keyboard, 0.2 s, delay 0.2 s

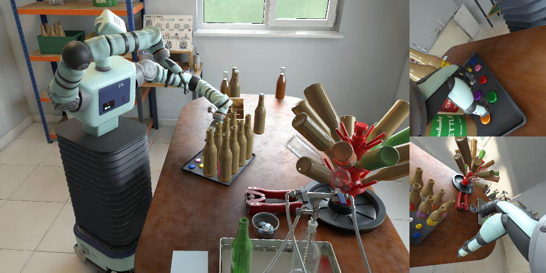R -110 474 1226, 0 100 0, 83 0 -56, 81, tips 13 -10 103, 18 89 104, 3 90 105. L 31 848 1451, -1 100 0, 49 0 87, 23, tips 14 -15 90, 14 -64 91, 5 -37 63. Base. Camera 899, 0 49 87, 100 0 0

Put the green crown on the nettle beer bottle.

L> d2 f19 w2
